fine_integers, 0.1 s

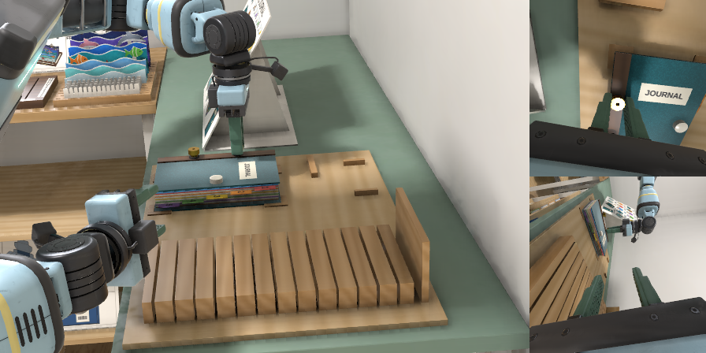R 335 -125 144, 36 93 -8, -8 12 99, 45. L 458 316 65, 0 0 -100, -11 -99 0, 20. Base. Camera 446 -1199 628, 4 92 -38, 100 -6 -5
33460,-12515,14428,2668,20789,18727,4535,45803,31628,6483,31328,-1773,34,1987,0,0,0

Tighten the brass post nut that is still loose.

33462,-12517,14430,2667,20789,18726,4535,45783,31644,6481,31321,-1845,35,47,-2,-7,0
